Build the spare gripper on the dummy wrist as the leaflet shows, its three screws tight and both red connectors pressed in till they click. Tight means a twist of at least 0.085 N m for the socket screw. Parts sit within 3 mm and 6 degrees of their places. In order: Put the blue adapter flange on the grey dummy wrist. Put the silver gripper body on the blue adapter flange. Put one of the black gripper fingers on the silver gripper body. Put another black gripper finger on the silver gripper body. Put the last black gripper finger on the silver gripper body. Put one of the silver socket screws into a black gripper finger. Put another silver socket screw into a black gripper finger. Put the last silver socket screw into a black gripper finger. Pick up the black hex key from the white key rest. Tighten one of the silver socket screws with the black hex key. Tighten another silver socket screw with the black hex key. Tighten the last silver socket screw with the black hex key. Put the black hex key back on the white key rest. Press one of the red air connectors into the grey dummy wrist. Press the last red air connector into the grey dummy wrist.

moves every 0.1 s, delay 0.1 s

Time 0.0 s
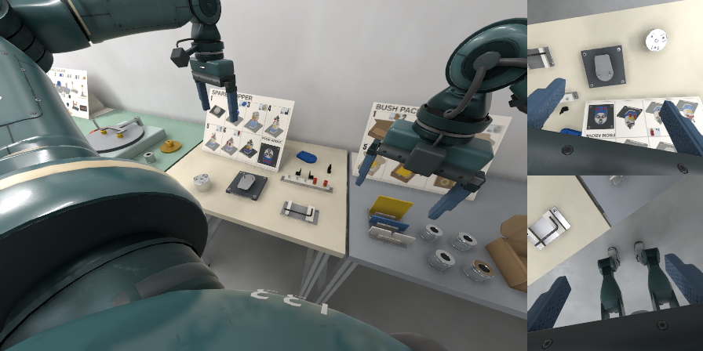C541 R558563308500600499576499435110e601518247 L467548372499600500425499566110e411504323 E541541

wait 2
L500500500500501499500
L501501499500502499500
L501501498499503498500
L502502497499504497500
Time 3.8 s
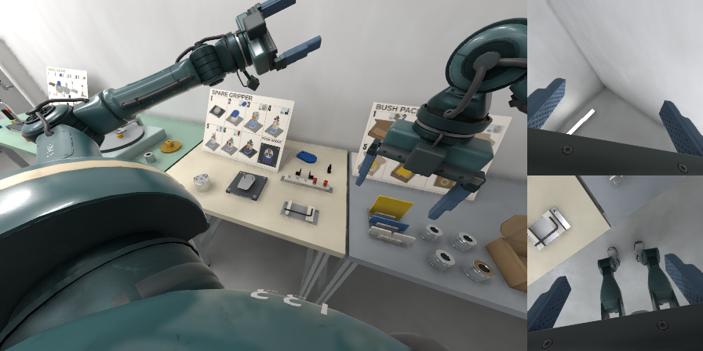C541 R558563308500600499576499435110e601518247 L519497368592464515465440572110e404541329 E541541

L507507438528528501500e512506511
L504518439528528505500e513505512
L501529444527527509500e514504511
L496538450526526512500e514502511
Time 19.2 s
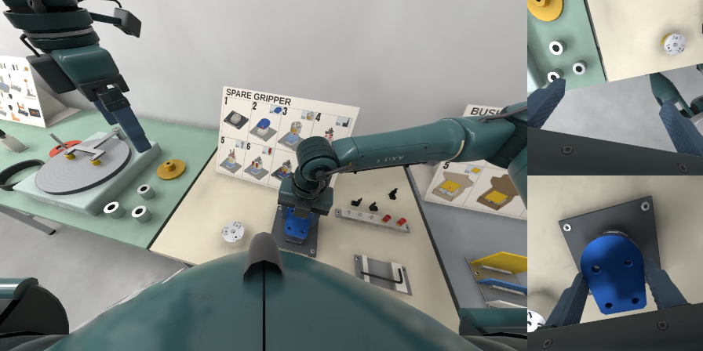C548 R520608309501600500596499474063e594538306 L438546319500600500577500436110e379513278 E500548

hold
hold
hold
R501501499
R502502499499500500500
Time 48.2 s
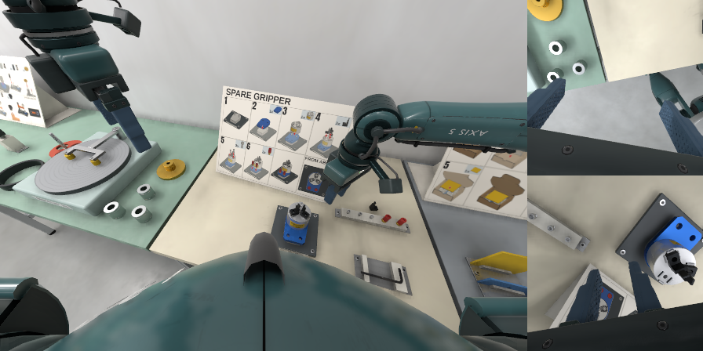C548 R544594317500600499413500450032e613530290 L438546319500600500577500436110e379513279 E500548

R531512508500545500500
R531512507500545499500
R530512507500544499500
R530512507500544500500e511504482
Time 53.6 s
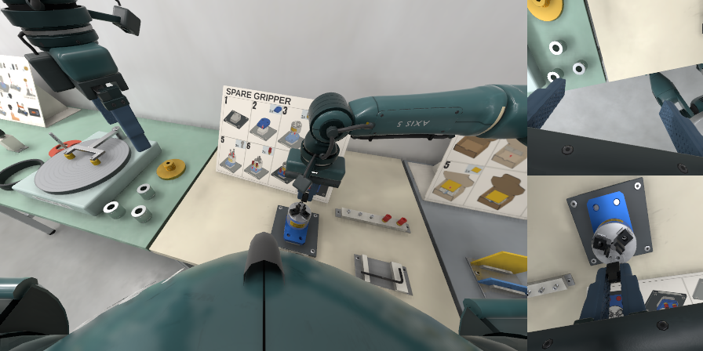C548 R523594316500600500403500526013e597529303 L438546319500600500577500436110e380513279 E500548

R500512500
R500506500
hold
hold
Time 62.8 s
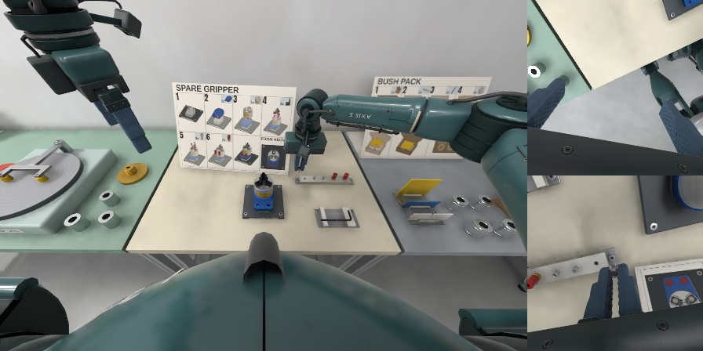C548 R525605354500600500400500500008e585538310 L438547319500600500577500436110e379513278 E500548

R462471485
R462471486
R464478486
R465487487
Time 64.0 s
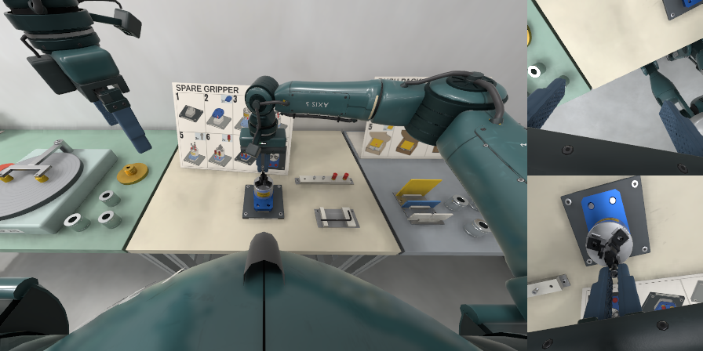C548 R497596343500600500400500500008e567534315 L438547319500600500577500436110e379513278 E500548

R501501500500499501500
R501503500
R501504500500500501500
R501506500
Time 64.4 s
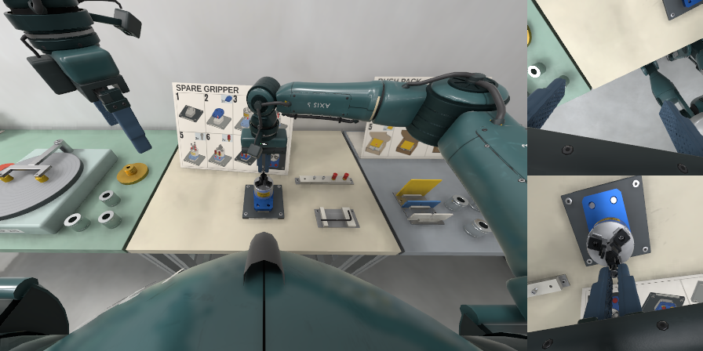C548 R497596343499600500400499500008e568534315 L438547319500600500577500436110e379513278 E500548

R501507500
R500509500
R500508500
R500507500
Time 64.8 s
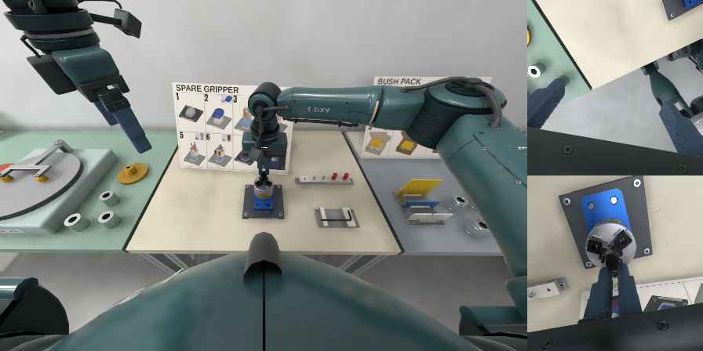C548 R498599343499600500400499500008e568536315 L438547319500600500577500436110e379513278 E500548

hold
hold
hold
R501501500500500500510
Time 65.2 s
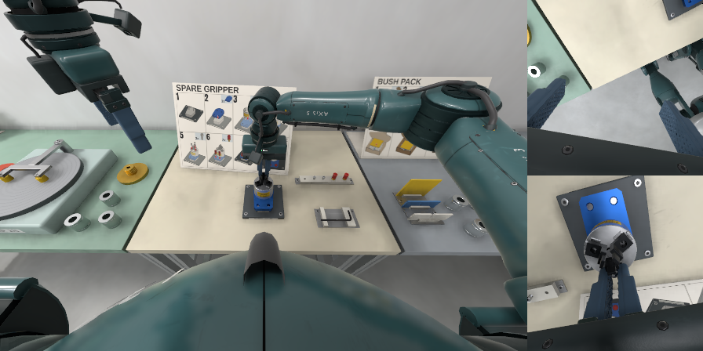C548 R498601343499600500400499500008e568536315 L438547319500600500577500436110e379513279 E500548

hold
hold
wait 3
R500499500
hold
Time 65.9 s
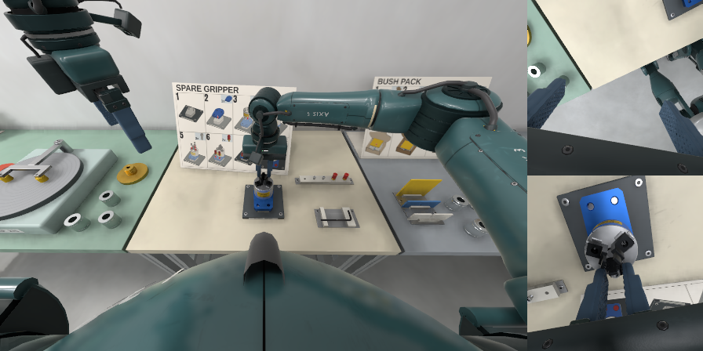C548 R498601342499600500400499500018e568536315 L438547319500600500577500436110e379513278 E500548

R500497500
R500492500e499493500
R501486501500498500500e501488499
R504480501500495500500e505488498
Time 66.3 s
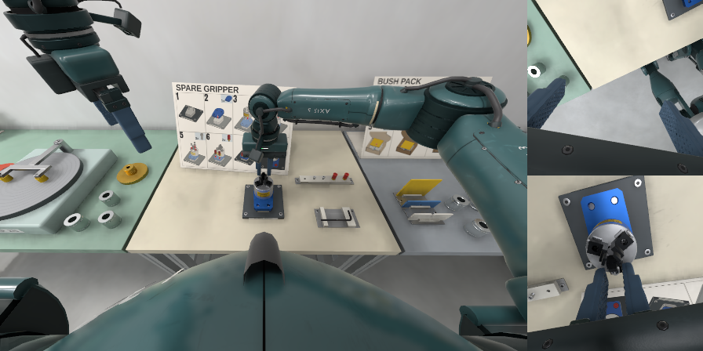C548 R498598343499600500400499500018e568535315 L438546319500600500577500436110e379513278 E500548

R512480504500488500506
R524488508500477500500
R534500511501467500500
R540511513501460499500
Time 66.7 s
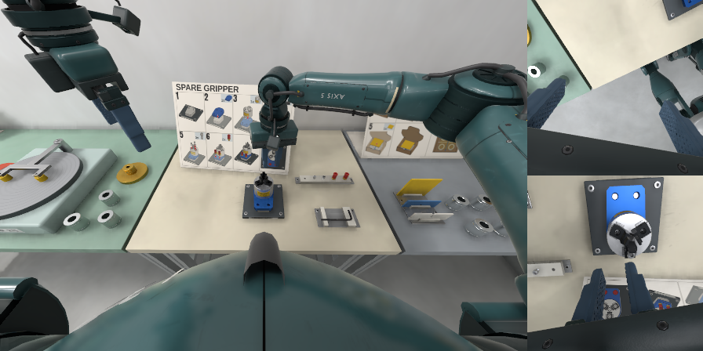C548 R505592345499600500403499476024e573531314 L438546319500600500577500436110e379513279 E500548

R543520513501456499500
R544525514500456499500
R544526514500456499500
R544526514501456499500
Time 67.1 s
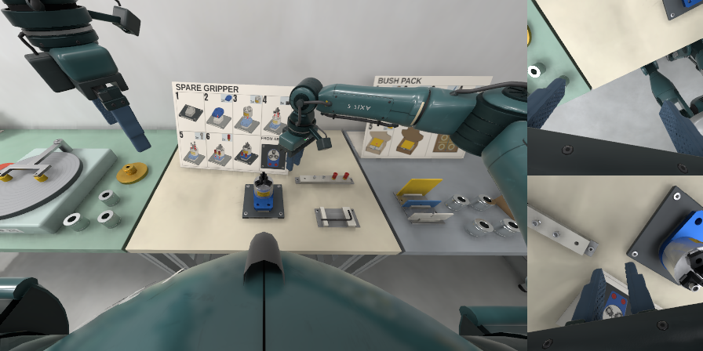C548 R522600351499600500435499424024e585536310 L438546319500600500577500436110e379513278 E500548

R542526513501457499500
R537525512500461499500
R529522509500470499500
R518516506500481500500
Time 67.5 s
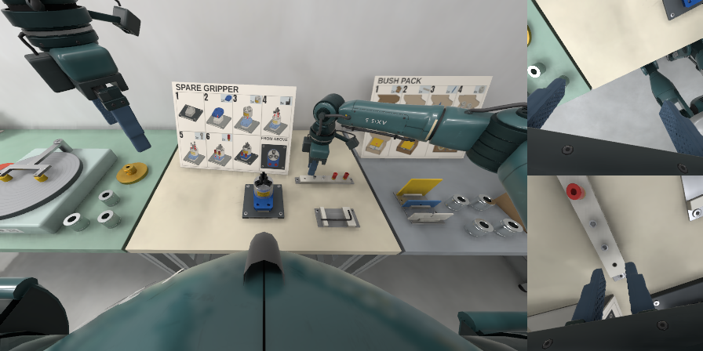C548 R539611356500600500488500401024e593541306 L438546319500600500577500436110e379513278 E500548

R509509503500491500500
hold
hold
R500500500
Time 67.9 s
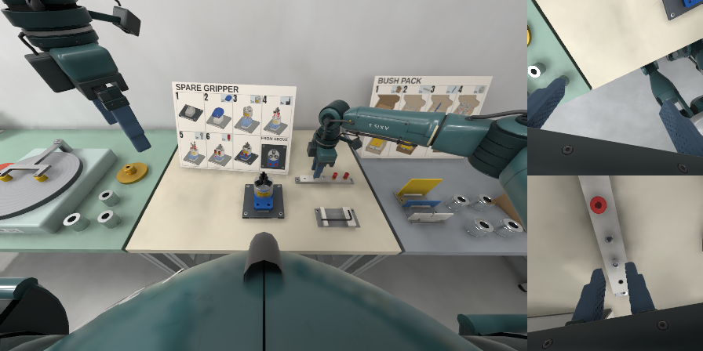C548 R542614357500600499500499400024e595543305 L438546319500600500577500436110e379513278 E500548

hold
R500501500501499500500
R499504499
R499509499
R499513499
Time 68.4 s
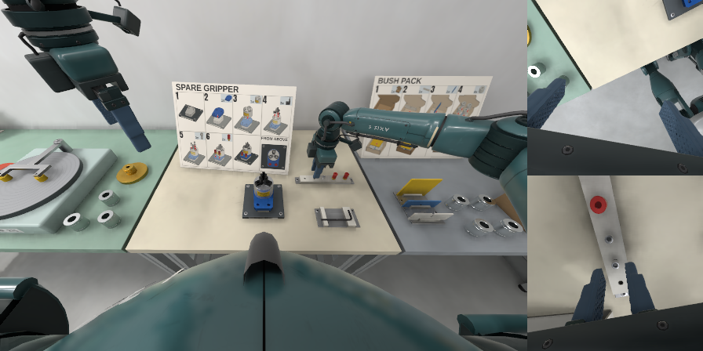C548 R542615357500600500501500400024e595543305 L438546319500600500577500436110e379513279 E500548

R499513500
R499510500
R500507500
hold
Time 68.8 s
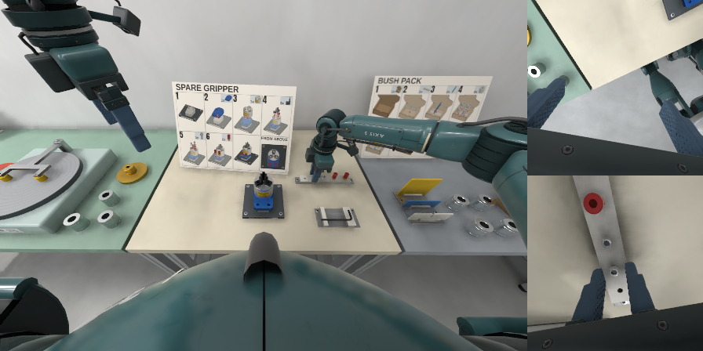C548 R542620357500600500501500400024e594546305 L438546319500600500577500436110e379513278 E500548

hold
hold
R500499500500500500476
hold
R500500500
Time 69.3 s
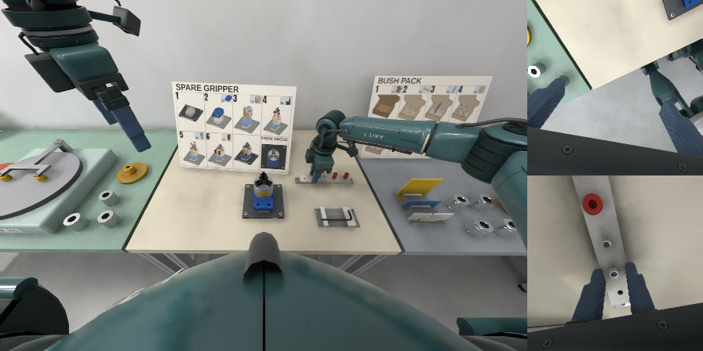C548 R542621357500600500501500400020e594546305 L438546319500600500577500436110e379513279 E500548

hold
hold
hold
R500499500
R500496500
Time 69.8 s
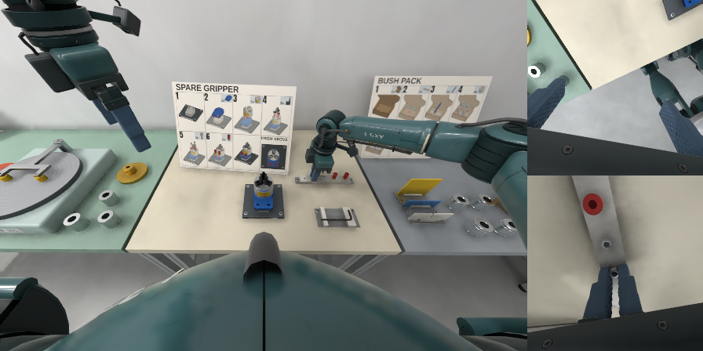C548 R542621357500600500501500400009e594546305 L438546319500600500577500436110e379513279 E500548

R499489499e499491502
R496481498500499500500
R488474495500496500500
R476470489500493500500
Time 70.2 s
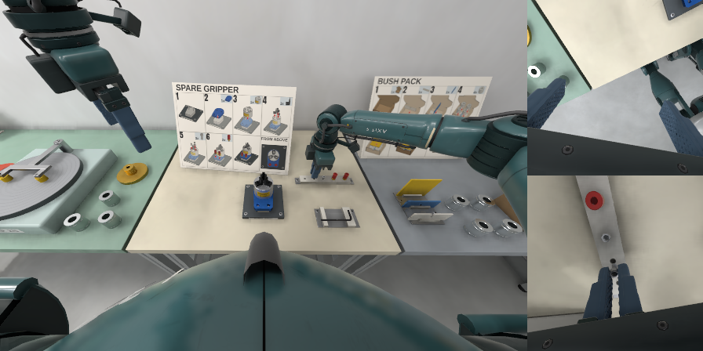C548 R541615356500600501502501400009e594543305 L438546319500600500577500436110e379513279 E500548

R463467483500489500500
R454466479499487500500
R450466477499486500500
R449466477500485500500
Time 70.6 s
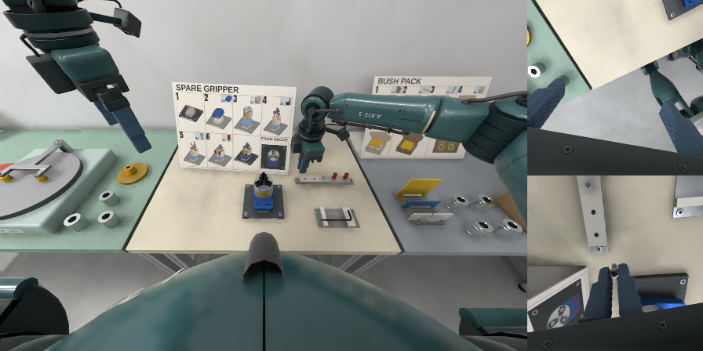C548 R525602349500600500518500402009e590538308 L438546319500600500577500436110e379513279 E500548

R449469477500485500500
R450473477500485500500
R452483477499486500500
R456494480499487500500
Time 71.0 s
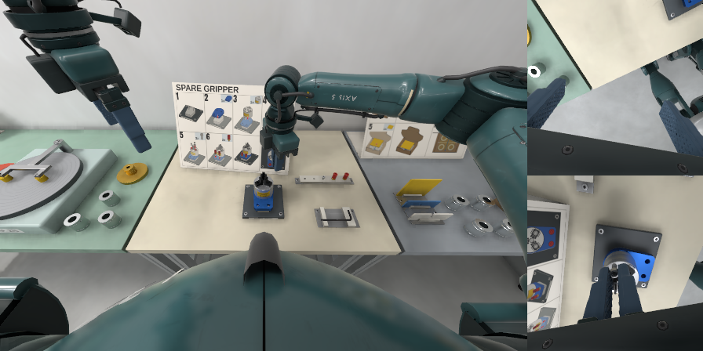C548 R504589339500600500539500408009e577532313 L438546319500600500577500436110e379513279 E500548

R466506485500490500500
R481515491500494501500
R492518496
R498515499500499500500
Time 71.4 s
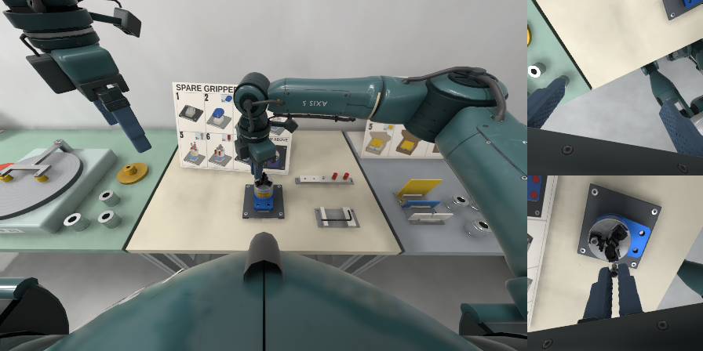C548 R493592333500600500550500413009e566532315 L438546319500600500577500436110e379513279 E500548

R499509500
R500504500
hold
hold
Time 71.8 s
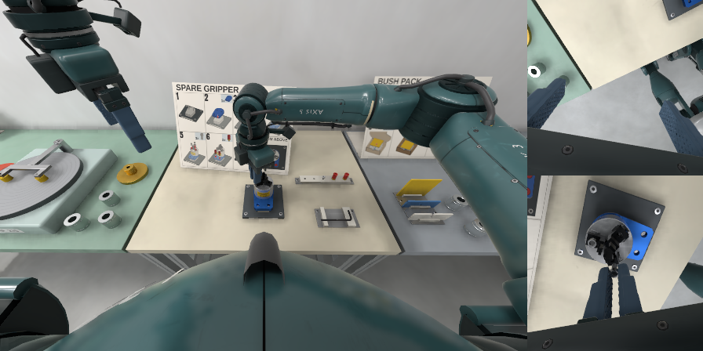C548 R492596333500600500550500414009e565535316 L438546319500600500577500436110e379513278 E500548

hold
R500501501500500501500
R501502502499500501500
R502503503499500501500
R502504503499500501500
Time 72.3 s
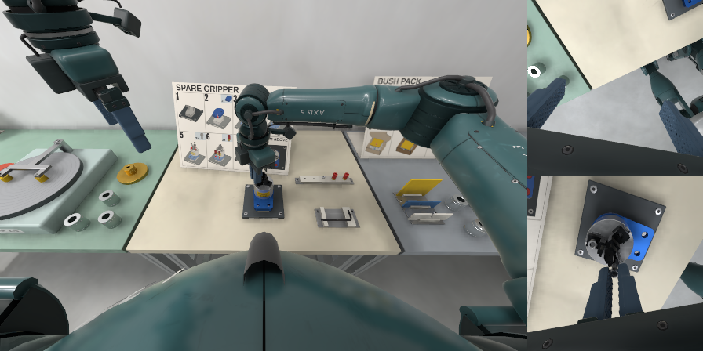C548 R492596334499600499550500414009e566535315 L438546319500600500577500436110e379513279 E500548

R501507501
R501509500
R500509500
R500507500
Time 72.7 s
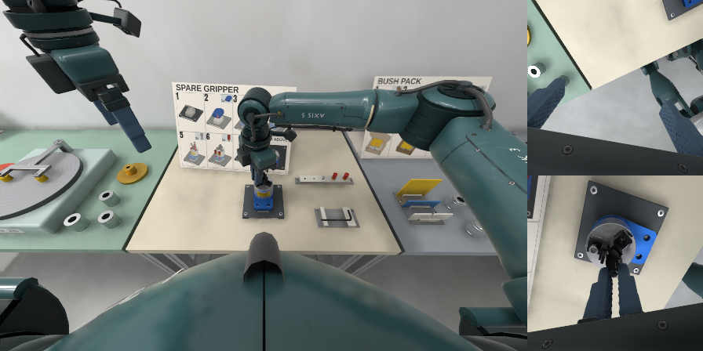C548 R493599334498600498550499414009e566537315 L438546319500600500577500436110e379513278 E500548

R500504500
hold
hold
R500501501500500500510
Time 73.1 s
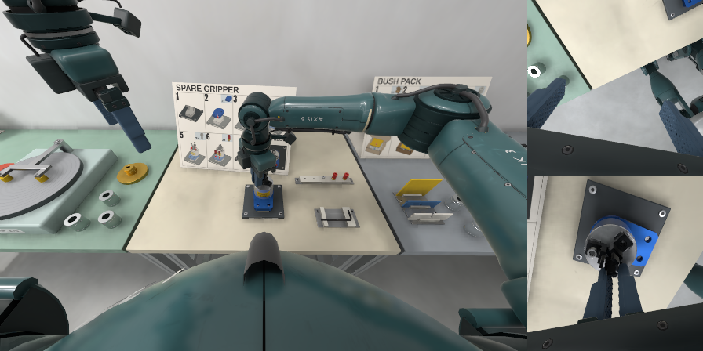C548 R493600334498600498550499414009e566538316 L438546319500600500577500436110e379513279 E500548

R500501501500500500509
hold
hold
hold
hold
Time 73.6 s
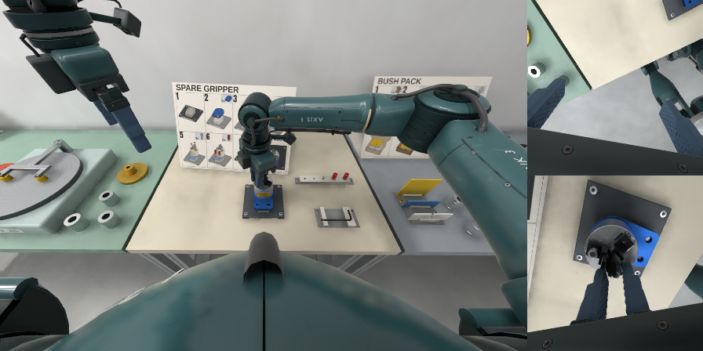C548 R493601334498600498550499414018e566538315 L438546319500600500577500436110e379513278 E500548

hold
R500499500
R500496500
R500492500
R502486500e503488499
R506480502500499500500e507485498
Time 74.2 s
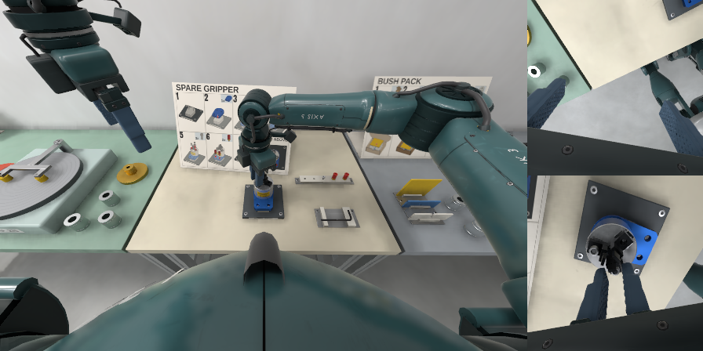C548 R493598334498600498550499414018e566537315 L438546319500600500577500436110e379513278 E500548

R517480506500497500506e514489497
R531487511500495500500
R542497515500493500500
R547507517501492499500
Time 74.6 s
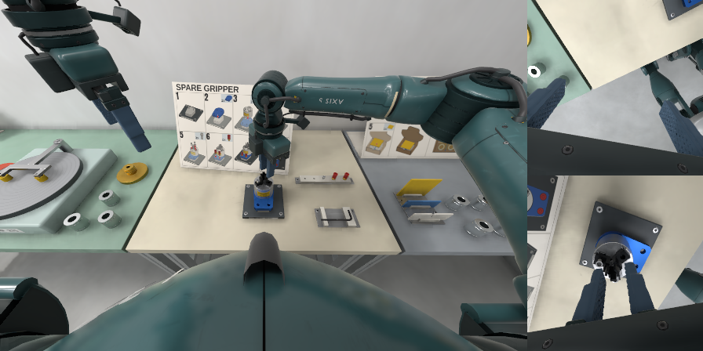C548 R502592338498600499555500416024e572532314 L438546319500600500577500436110e379513279 E500548

R549514517501492499500
R548519517500492499500
R546522517500492500500
R546523517501492499500
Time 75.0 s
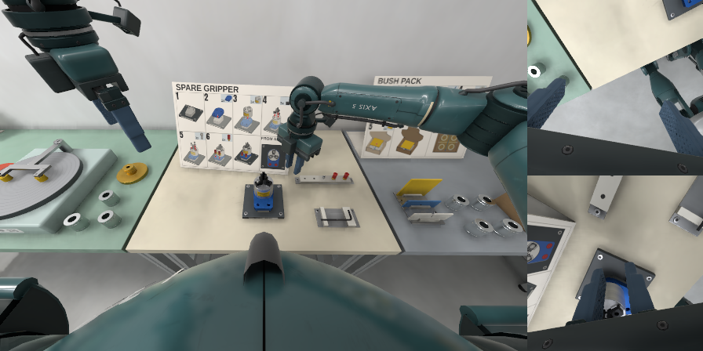C548 R522598345499600499564500423024e586535310 L438546319500600500577500436110e379513279 E500548

R546522517501493499500
R546521517500493499500
R543522516500493499500
R538522514501493500500
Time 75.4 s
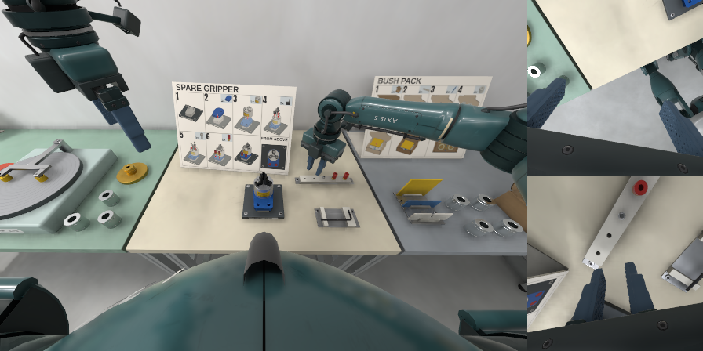C548 R541607352500600499572499431024e596540304 L438546319500600500577500436110e379513278 E500548

R529519510501495500500
R517513506
R507508503500499499500
hold
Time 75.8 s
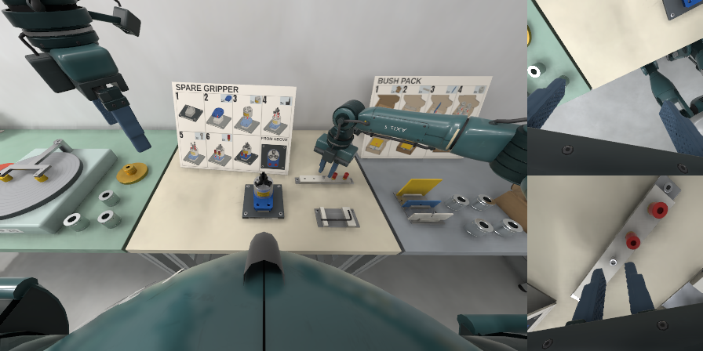C548 R551614356500600500576500435024e601543301 L438546319500600500577500436110e379513278 E500548

hold
hold
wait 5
R499502500
R499506500
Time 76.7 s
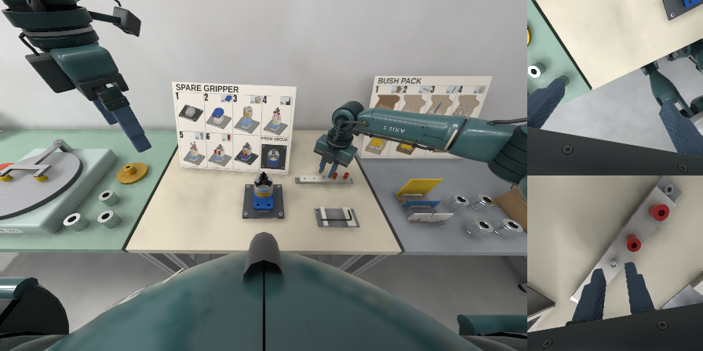C548 R551614356500600500576500436024e601543301 L438546319500600500577500436110e379513279 E500548

R499511500500500501500
R499514500
R499513500
R500509500
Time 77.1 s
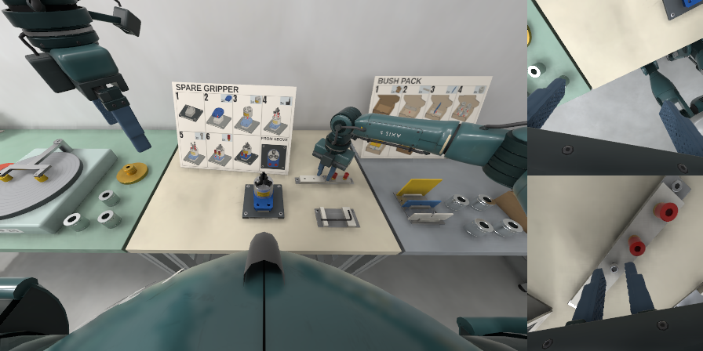C548 R550619356499600500576500436024e600545302 L438546319500600500577500436110e379513279 E500548

R500504500
hold
hold
R500500500500500500476
hold
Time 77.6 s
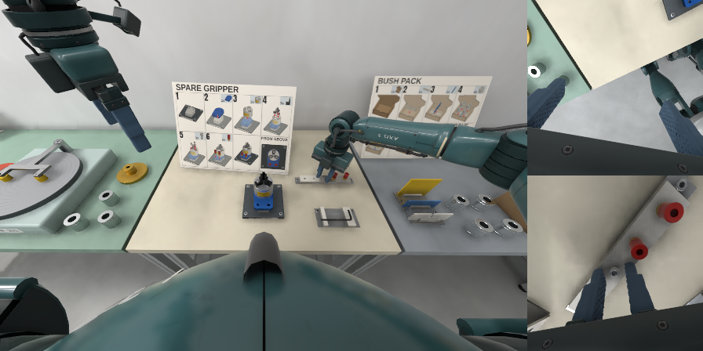C548 R550621356499600500577500436024e600547302 L438546319500600500577500436110e379513279 E500548

hold
hold
hold
hold
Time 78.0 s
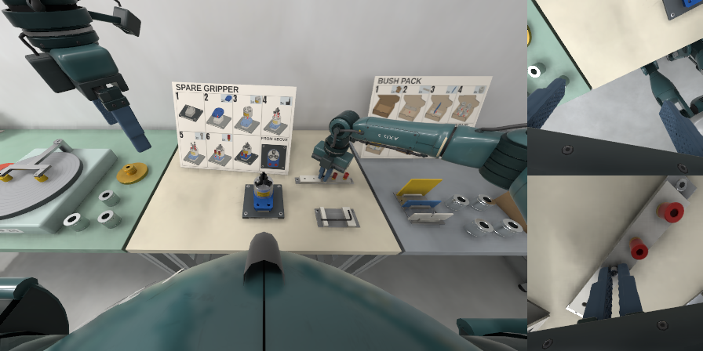C548 R550621356499600500577500436009e600547302 L438546319500600500577500436110e379513278 E500548

hold
R500498500
R500494500e501492500
R499487499500499500500e501491500
R497481499500496500500e502492499
R490478495500489500500e500489501
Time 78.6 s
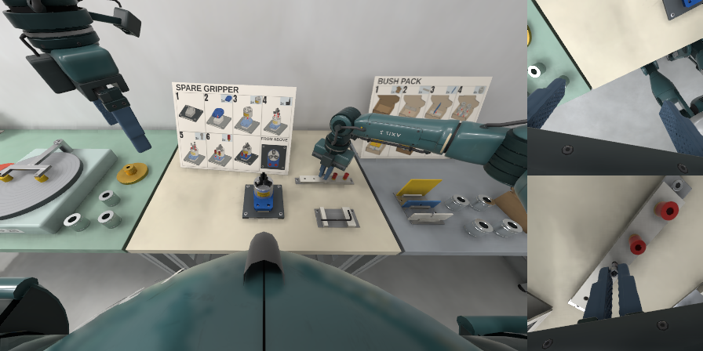C548 R550618356499600500577500437009e600545302 L438547318500600500577500436110e379513278 E500548

R482477492500482500500e497489503
R473476488500473499500
R467477485500466500500
R465479483500463500500
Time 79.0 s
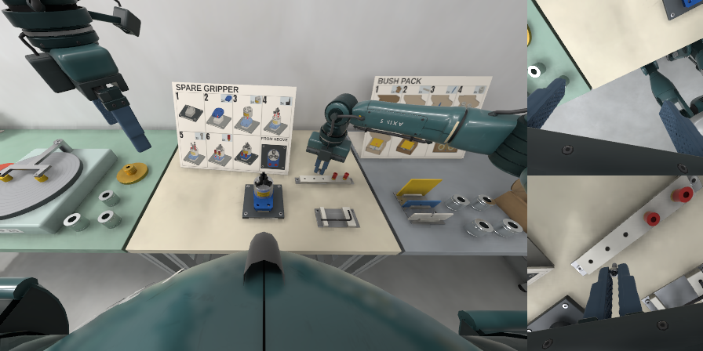C548 R542607352500600500593500463009e599540303 L438546319500600500577500436110e379513279 E500548

R465478483500463500500
R464478483500463500500
R464478484500463500500
R465479484500463500500
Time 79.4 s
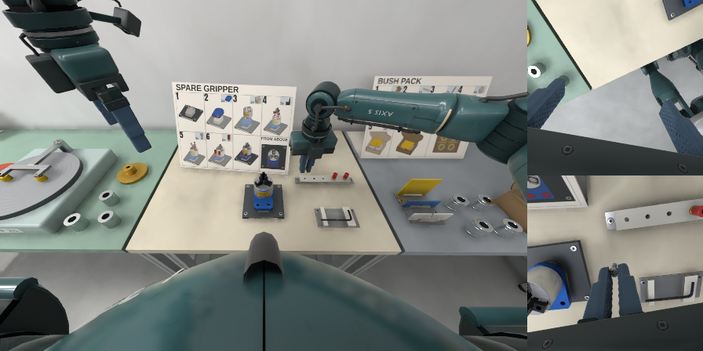C548 R527598345500600500599500516009e593536306 L438546319500600500577500436110e379513279 E500548

R465479483500462500500
R464481483500462500500
R465484484500464499500e475489509
R470492486500469500500
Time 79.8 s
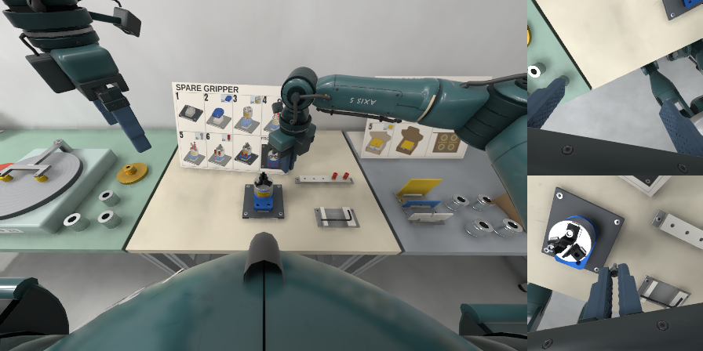C548 R512590338500600500576500565009e584533310 L438546319500600500577500436110e379513279 E500548

R476501489500474500500
R485511493500483500500
R492517497500492500500
R497516499
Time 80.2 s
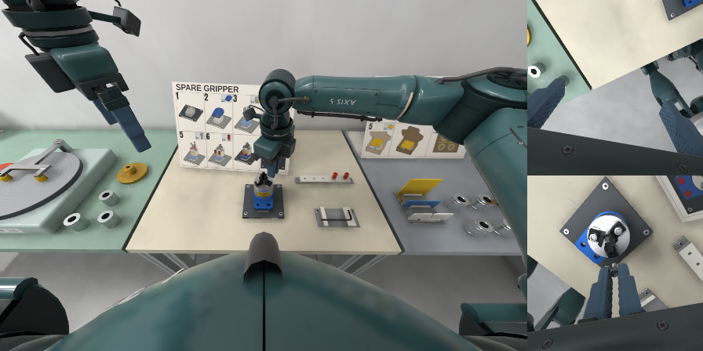C548 R504591334500600500551500586009e576532313 L438546319500600500577500436110e379513279 E500548

R500511500
R501506500
hold
hold
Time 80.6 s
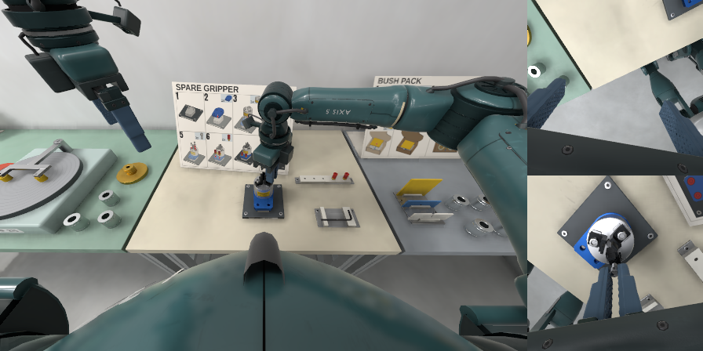C548 R503595334500600500550500586009e576535313 L438546319500600500577500436110e379513279 E500548

hold
R499500501
R498501502499500500500
R497503502498500500500
R498505501
R499507500
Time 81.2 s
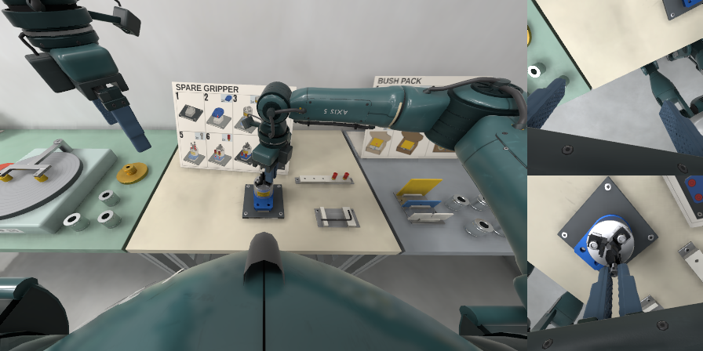C548 R503596334500600498550501586009e575535314 L438546319500600500577500436110e379513278 E500548

R500509500
R500509500
R500507500
hold
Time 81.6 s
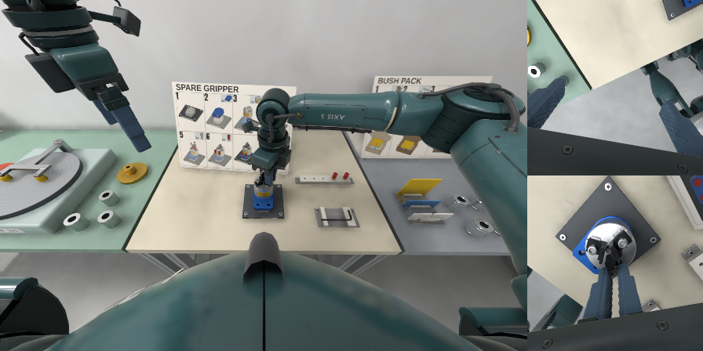C548 R503599334500600498550502586009e575537314 L438546319500600500577500436110e379513278 E500548

R500501500
hold
hold
R500500500499500500510
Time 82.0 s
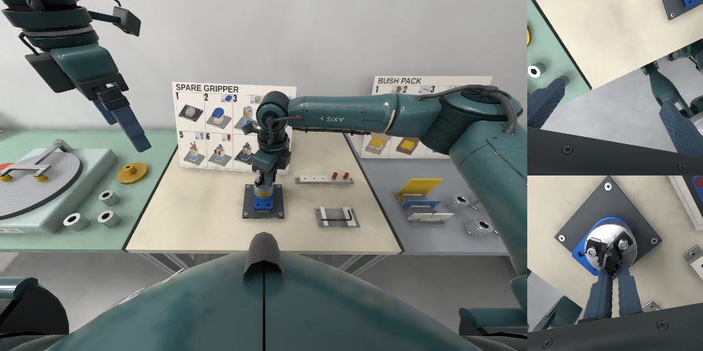C548 R502600334500600498550502586009e575537314 L438546319500600500577500436110e379513279 E500548

hold
hold
R500500500
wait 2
L501498500
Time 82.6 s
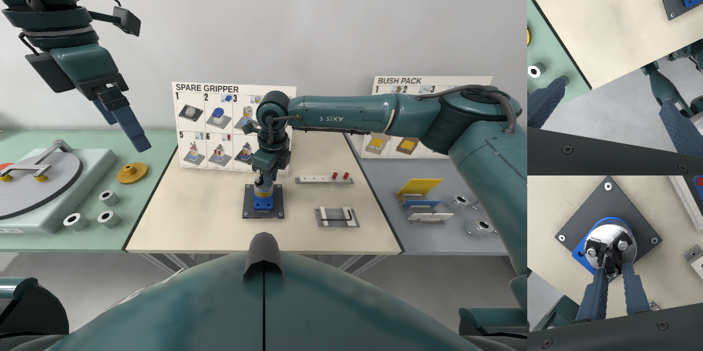C548 R502600334500600497550502586019e574537314 L438546319500600500577500436110e379513279 E500548

R500499500 L501494500
R500497500 L509495500500502499460
R500492500 L520501499500505498460
R502485500501501501500 L534512499500508497460
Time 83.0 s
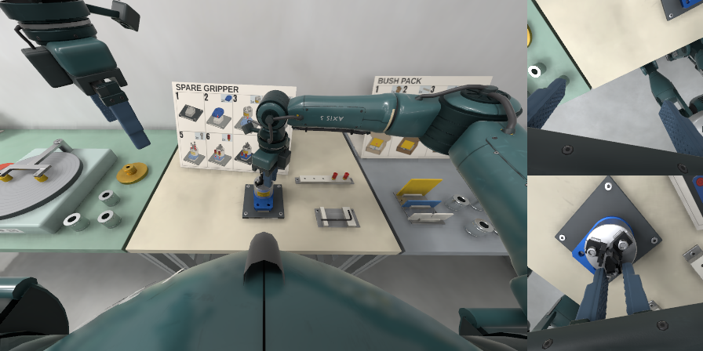C548 R503600334500600497550502586019e574537314 L439544319501600500576499435105e380512279 E500548

R506478499501503502500 L547524499500510495460
R517476496501508504503 L555533499501512494460e522502527
R531479493501514508500 L557536498501513494460e526502528
R543483491502520512500 L557535498501512494460
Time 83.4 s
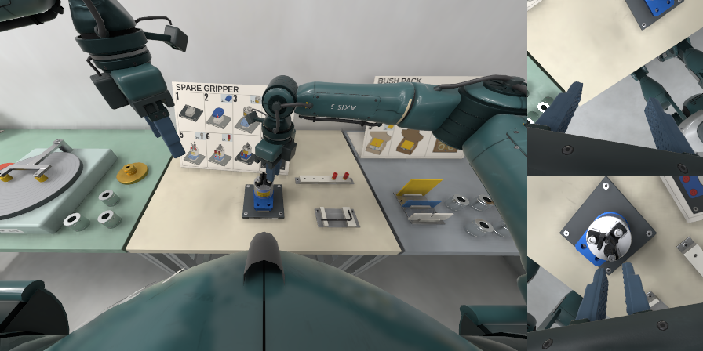C548 R506592333497600499555503584019e580534312 L457553318506600500566496425069e388512288 E500548

R550486490501524514500 L557535498501512494462
R553487489500525515500 L557536498502512494500
R553488488499525515500e562505444 L556536498502513494500
R553487488498525515500e556504437 L556535499502513494500
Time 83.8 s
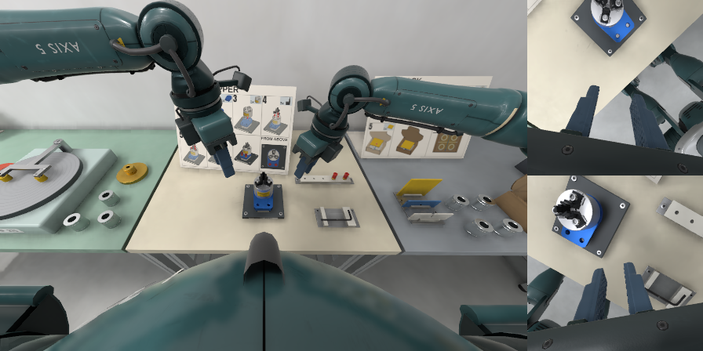C548 R525585330478598505577514562022e606535297 L481568318514599500551492415033e401515301 E500548

R554486489496524516500e547503432 L557535499503512494500
R554487488495523517500 L557535499503512493500
R554487488494523517500 L557535499503512493500
R554486488493523517500 L556534499504512494500e546521514
